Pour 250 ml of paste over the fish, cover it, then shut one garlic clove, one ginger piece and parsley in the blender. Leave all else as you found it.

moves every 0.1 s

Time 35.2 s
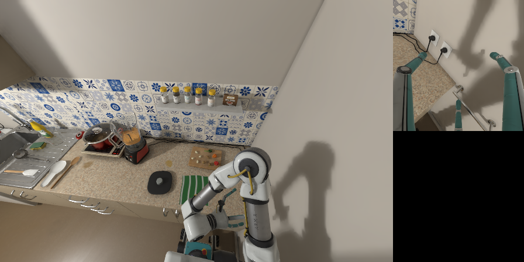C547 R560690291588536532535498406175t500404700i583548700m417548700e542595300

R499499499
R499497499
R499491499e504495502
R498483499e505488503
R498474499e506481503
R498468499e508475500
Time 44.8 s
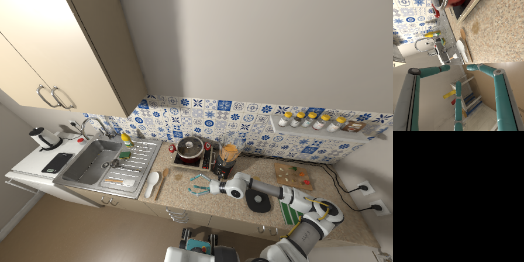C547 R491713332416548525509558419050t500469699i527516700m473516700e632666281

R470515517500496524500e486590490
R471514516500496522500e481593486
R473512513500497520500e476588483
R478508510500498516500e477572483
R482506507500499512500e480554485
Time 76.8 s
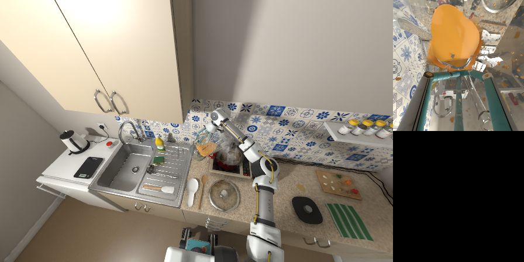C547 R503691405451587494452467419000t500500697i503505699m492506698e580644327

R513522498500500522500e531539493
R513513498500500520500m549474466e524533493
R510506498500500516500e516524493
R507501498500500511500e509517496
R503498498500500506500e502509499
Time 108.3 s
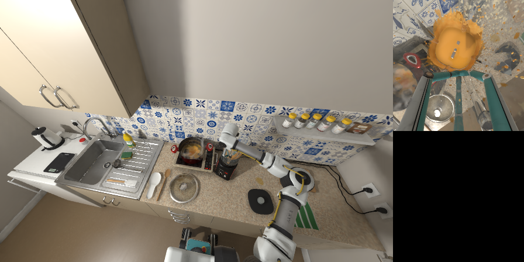C547 R562706383515598510523507403000t500499698i502505699m491506699e611643307

Rt502531485
Rt502531485
Rt502531485
Rt502531485
Rt502531485
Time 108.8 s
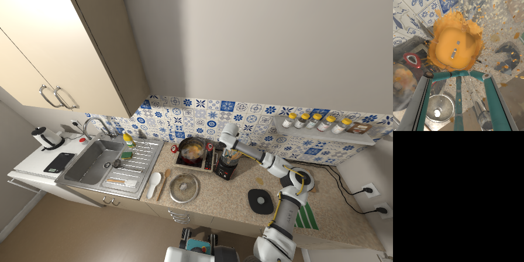C547 R562706383515598510523507403000t500499698i502505699m491506699e611643307

Rt502531485
Rt502531485
Rt502531485
Rt502531485
Rt502531485
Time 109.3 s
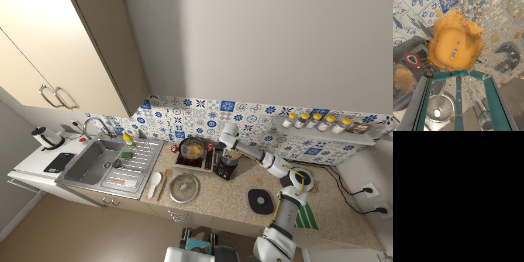C547 R562706383515598510523507403000t500499698i502505699m491506699e611643307

Rt502531485
Rt502531485
Rt502531485
Rt502531485
R498500498t502531484
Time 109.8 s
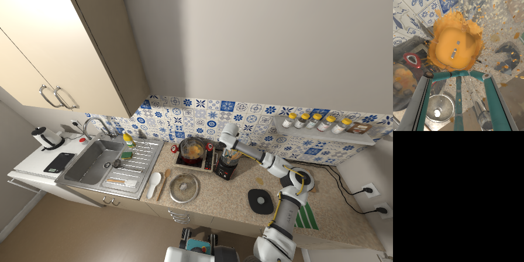C547 R562706383515598510523507403000t500499698i502505699m491506699e611643307

R498506498t502531484
R498512498t502531485
R498515498t502531485e502508500
R498516498t502531485e502508500
R498516498t502531485e502509500
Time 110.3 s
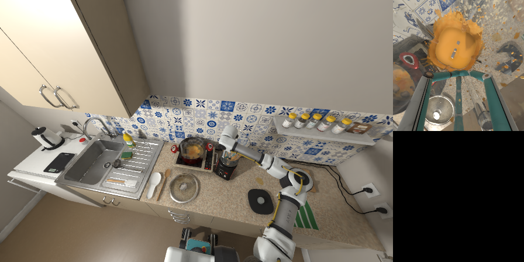C547 R562711383516598510523507403000t500499698i502505699m491506699e611645307

R498516498t502531485e502510500
R498515498t502531485e501507500
R498511498t502531484
R498505498t502531484
Rt502531485
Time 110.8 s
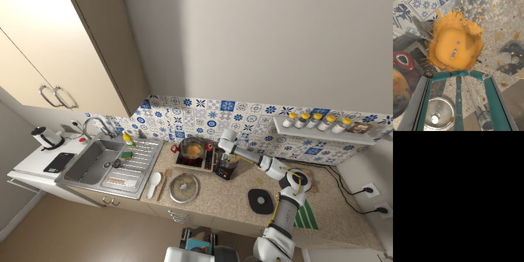C547 R562719383515598510523507403000t500499697i502505699m491506699e612648307

Rt502531485
Rt502531485
Rt502531485
Rt502531485
Rt502531485
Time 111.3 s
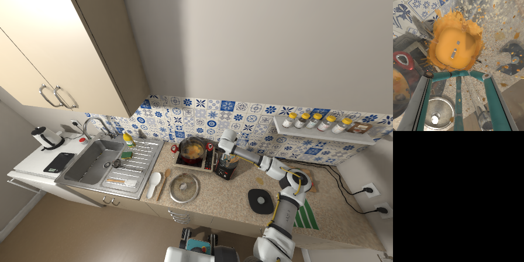C547 R562719383515598510523507403000t500499698i502505699m491506699e612648307

Rt502531485
Rt502531485
Rt502531485
Rt502531485
Rt502531485
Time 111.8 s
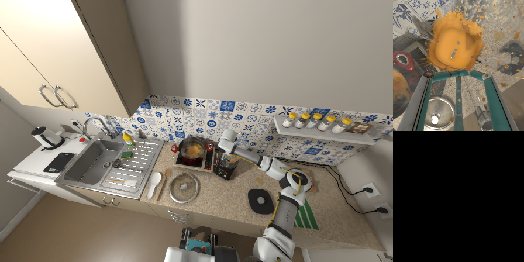C547 R562719383515598510523507403000t500499698i502504699m491506699e612648307

Rt502531485
Rt502531485
Rt502531485
Rt502531485
Rt502531485
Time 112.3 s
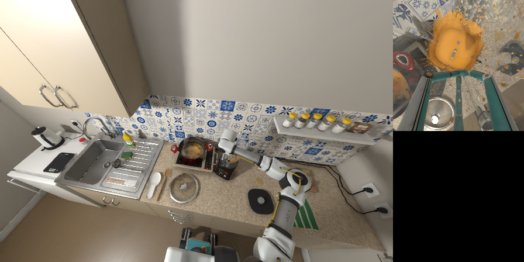C547 R562719383515598510523507403000t500499698i502504699m491506699e612648307

Rt502531485
Rt502531485
Rt502531485
Rt502531485i447463450
Rt502531485
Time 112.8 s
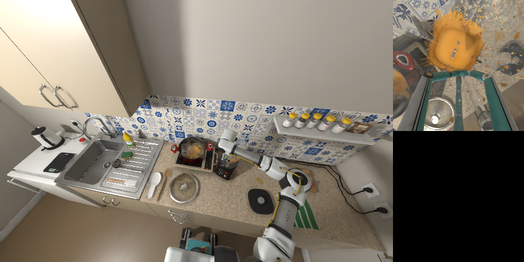C547 R562719383515598510523507403000t500499698i502504699m491506699e612648307

Rt502531485
Rt502531485
Rt502531485
Rt502531485
Rt502531485
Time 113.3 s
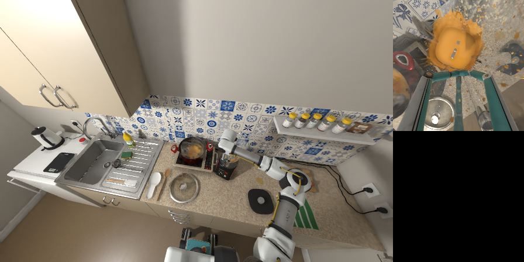C547 R562719383515598510523507403000t500499698i502504699m491506699e612648307

Rt502531485
Rt502531485
Rt502531485
Rt502531485
Rt502531485m545475470
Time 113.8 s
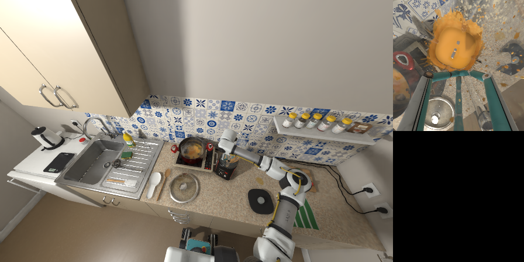C547 R562719383515598510523507403000t500499698i502504699m491506699e612648307

Rt502531485
Rt502531485
Rt502531485
Rt502531485
Rt502531485
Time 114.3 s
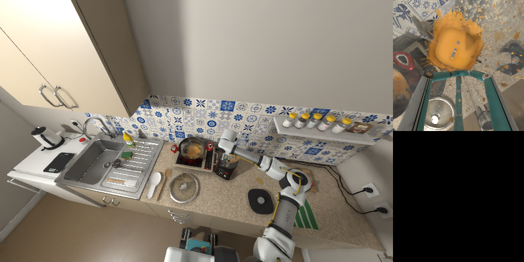C547 R562719383515598510523507403000t500499698i502504699m491506699e612648307

Rt502531485
Rt502531485
Rt502531485
Rt502531485
Rt502531485
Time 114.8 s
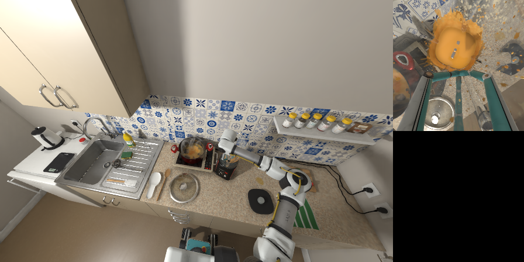C547 R562719383515598510523507403000t500499698i502504699m491506699e612648307

Rt502531485
Rt502531485
Rt502531485
Rt502531485
Rt502531485
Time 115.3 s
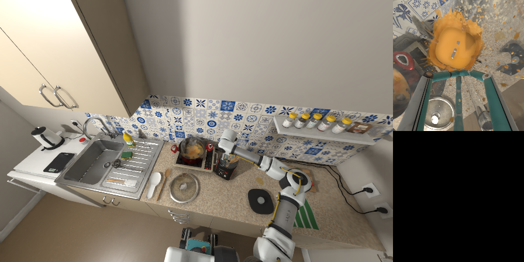C547 R562719383515598510523507403000t500499698i502504699m491506699e612648307

Rt502531485
Rt502531485
Rt502531485
Rt502531485
Rt502531485
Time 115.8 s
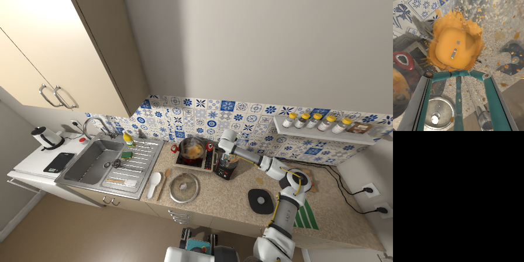C547 R562719383515598510523507403000t500499698i502504699m491506699e612648307

Rt502531485
Rt502531485
Rt502531485
Rt502531485
Rt502531485
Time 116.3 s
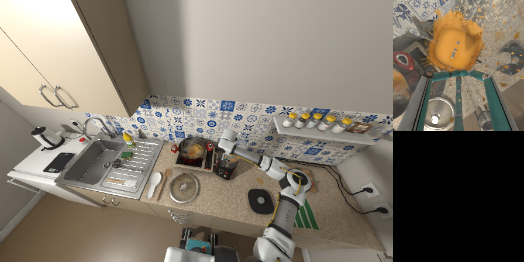C547 R562719383515598510523507403000t500499698i502504699m491506699e612648307

Rt502531485
Rt502531485
Rt502531485
Rt502531485
Rt502531485
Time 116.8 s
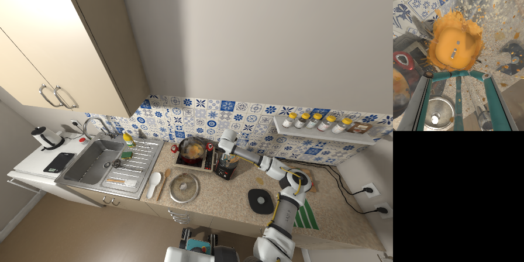C547 R562719383515598510523507403000t500499698i502504699m491506699e612648307

Rt502531485
Rt502531485
Rt502531485
Rt502531485
Rt502531485
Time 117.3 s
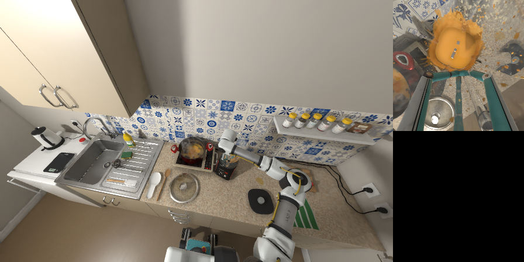C547 R562719383515598510523507403000t500499698i502504699m491506699e612648307

Rt502531485
Rt502531485
Rt502532485
Rt502532485
Rt502532485
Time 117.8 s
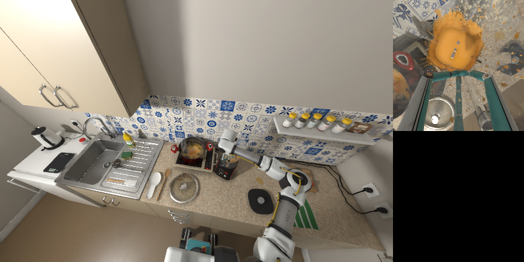C547 R562719383515598510523507403000t500499698i502504699m491506699e612648307

Rt502532484
Rt502532484i447463450
Rt502532484
Rt502532484
Rt502532484
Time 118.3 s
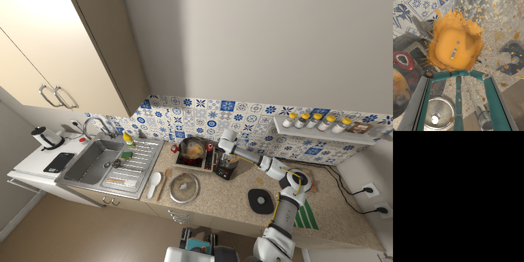C547 R562719383515598510523507403000t500499698i502504699m491505699e612648307

Rt502532484
Rt502532484m545476470
Rt502532484
Rt502532484
Rt502532484
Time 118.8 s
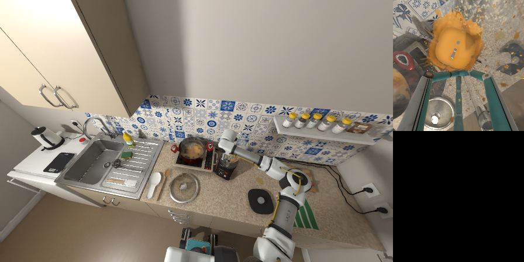C547 R562719383515598510523507403000t500499698i502504699m491506699e612648307

Rt502532484
Rt502532484
Rt502532484
Rt502532484
Rt502532484
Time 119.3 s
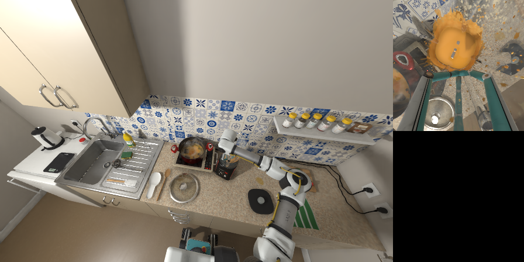C547 R562719383515598510523507403000t500499698i502504699m491506699e612648307

Rt502532484e500492499
Rt502532484e498478498
Rt502532484e495464497
Rt502532484e493459496
Rt502532484i447462450e490457496
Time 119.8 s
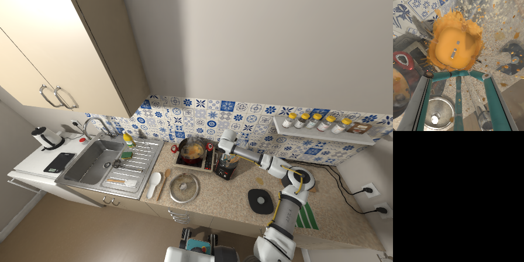C547 R562719383516598510523507403000t500499698i502504699m491505699e611639306

Rt502532484e487458496
Rt502532484e484457496
R500499499500500500500t501522490i462473471m531483483e484463496
R500499500t500505498i490493495m508496497e490478498
R502499501t500499500i501500500m499500500e497494499
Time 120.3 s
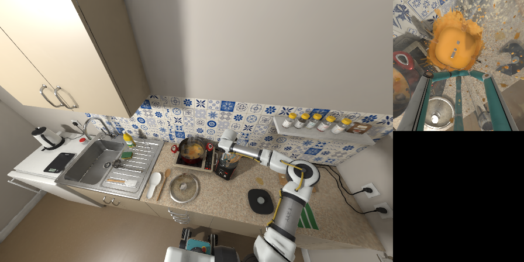C547 R562719383515598510523506403000t500498698i502505699m491506699e605624305

R503499502501500499500t500499500i501501500m499500500
R504499503t500499500i501501500m499500500
R504499504t500498499i502500499m500500499
R504496503t500491500i507502499m498501499
R502488502t500485501i512505500m493504499
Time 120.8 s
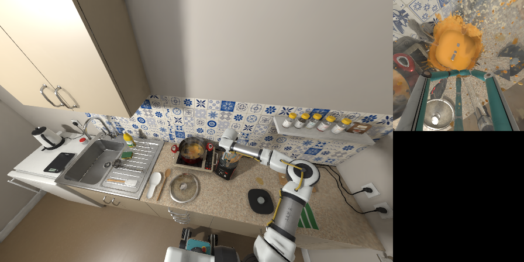C547 R564718385515598511523507403011t500493698i506506699m483510700e605624306

R500476499t500482502i515507501m489506499
R496462496500499500500t500488501m490506499
R493450493500499501500i506502500m494503500e500479489
R492441491m501499500e498475488
R492435491m505497501e496473487
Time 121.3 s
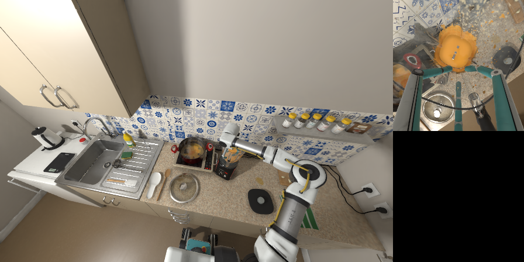C547 R563704384515598511524507403042t500475699i521513699m472516699e605618302

R492431491m506497500e494474488
R489433489500499500500m504498500e494476488
R482439485502498502500e496477486
R472452478504496504500m501499500e502480483
R459470469506493506500e509486481
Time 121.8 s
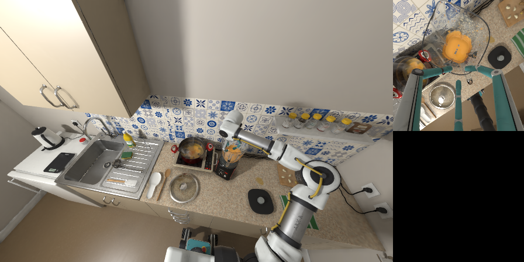C547 R557679379512598513526510404038t500475699i522513699m477513699e604607296

R449485463508490508500e515492481
R443496459509489510500e517496482
R441500458510488511500e518499483
R440503457511488512500e517501485
R441508458511487512500e517505488
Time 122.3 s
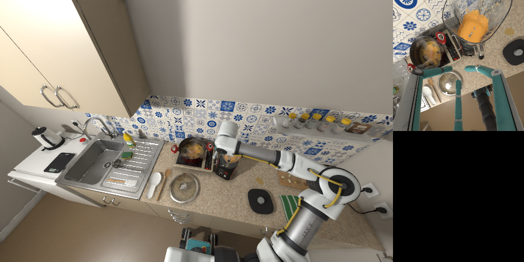C547 R535676365497596527537526411038t500475699i522513699m478513699e609604289

R443517460512486513500e518511491
R448528463512486513500e519518496
R453540466512485514500e522528500
R461544471511486513500e523534504
R473537479508489510500e519531505
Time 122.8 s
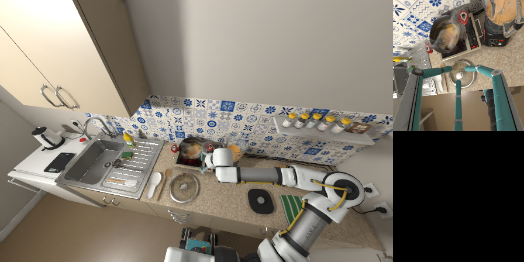C547 R513687352475588540547548425038t500475699i522513699m478513699e615610289

R485523487505493507500
R492514493503496504500
R495510496502498503500
R496510497502498502500
R496509497e505506499
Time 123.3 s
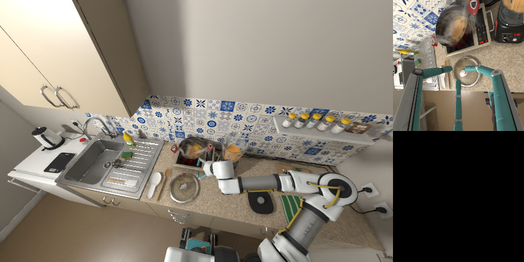C547 R509695349466584543548555432038t500475699i522513699m478513699e618618290

R490508498503498502500e499492497
R479507499504497504500e476456491
R478509499504496504500e452420478
R494510497502497502500e433397459
R510510495500499499500e444418458
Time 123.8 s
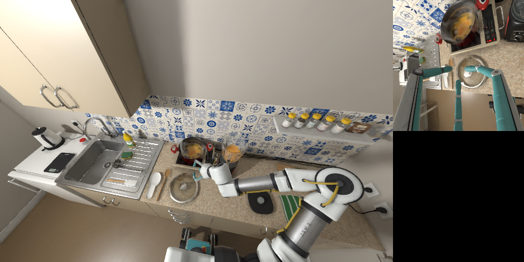C547 R502698349461580545548560436038t500475699i522513699m478513699e605598286

R515509494499500499500e469456471
R509509494499500500500e494489491
R502515497501498502500e510513509
R496531496504494505500e530545530
R491548493507492507500e548579545
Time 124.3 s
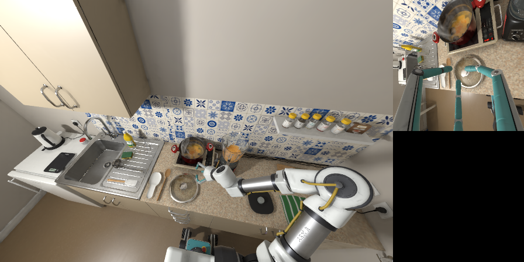C547 R507703348460580545549560437038t500475699i522513699m478513699e601591283

R490562491509490510500e558609548
R489567491510489511500e557625540
R489569491511488512500
R487569489512488511500
R488570489511488511500
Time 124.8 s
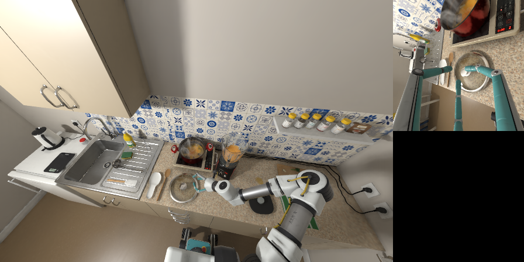C547 R500730344442566547548575454038t500475699i522513699m478513699e620637298

R488570490511488511500
R489567491510489511500
R490563491510490510500
R492552492508492508500
R494540493506494505500
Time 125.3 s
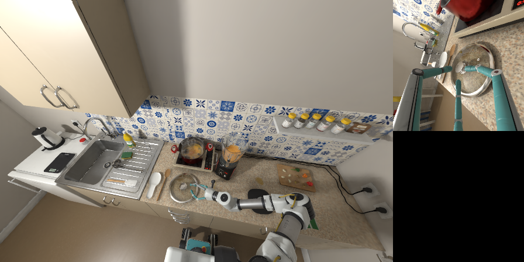C547 R495755341427550546542586472038t500475699i522513699m478513699e627682289

R496524496503496503500
hold
R498503499501499501500
hold
hold
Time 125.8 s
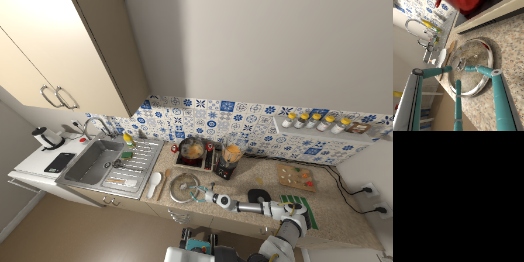C547 R494762341424547545541588476038t500475699i522513699m478513699e627692283

hold
hold
hold
hold
hold
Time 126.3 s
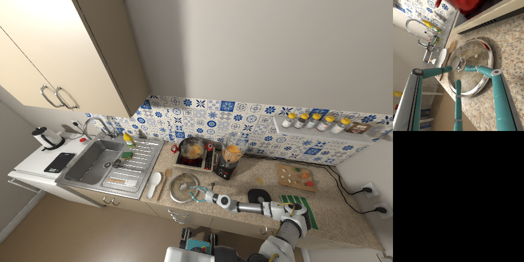C547 R494762341424547545541588476038t500475699i522513699m478513699e627692283

hold
hold
hold
hold
hold
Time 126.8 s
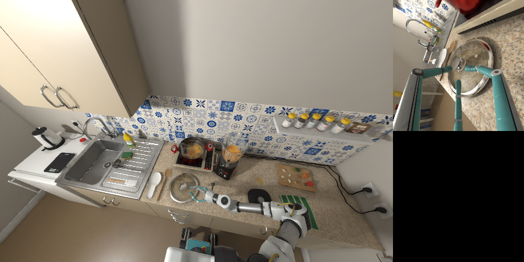C547 R494761341424547545541588476038t500475699i522513699m478513699e627692283

hold
hold
hold
hold
hold
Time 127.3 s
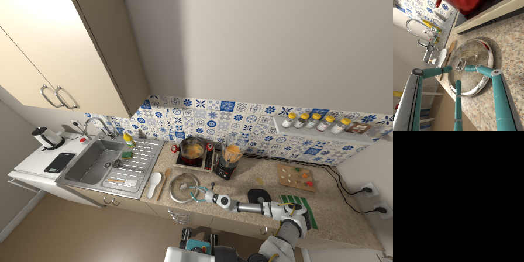C547 R494761341424547545541588476038t500475699i522513699m478513699e627692283

hold
hold
hold
hold
hold
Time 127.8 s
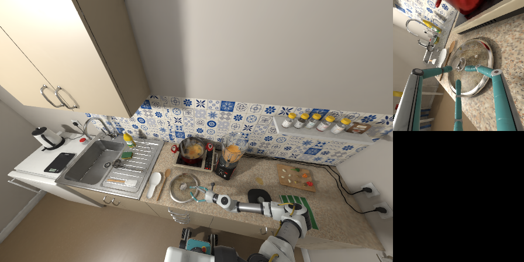C547 R494761341424547545541588476038t500475699i522513699m478513699e627692283

hold
hold
hold
hold
hold
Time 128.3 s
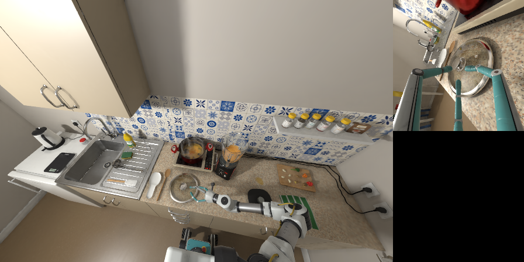C547 R494761341424547545541588476038t500475699i522513699m478513699e627692283

hold
hold
hold
hold
hold
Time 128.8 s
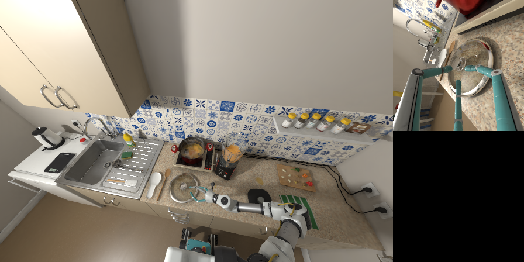C547 R494761341424547545541588476038t500475699i522513699m478513699e627692283

hold
hold
hold
hold
hold
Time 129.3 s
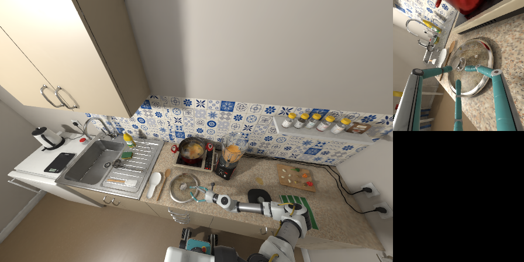C547 R494761341424547545541588476038t500475699i522513699m478513699e627692283

hold
hold
hold
hold
hold
